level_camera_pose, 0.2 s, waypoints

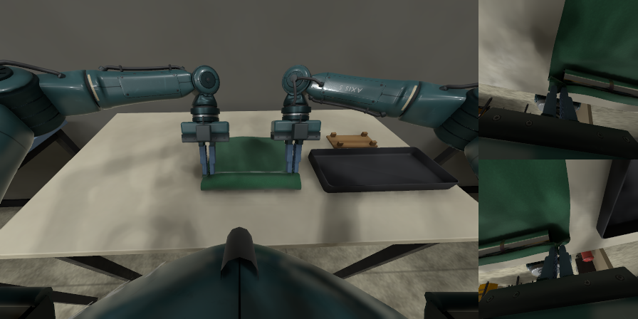R 140 313 283, 1 84 -54, 100 0 1, 6. L -79 313 277, 2 85 -53, 100 0 2, 8. Base. Head 0 45. Camera 380, 0 71 71, 100 0 0
R535578321501584446600500501006 L480578319502585447600500502008 B500500500 E500500

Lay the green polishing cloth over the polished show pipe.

R536579322501584445600500501024 L479579320501584446600501502024
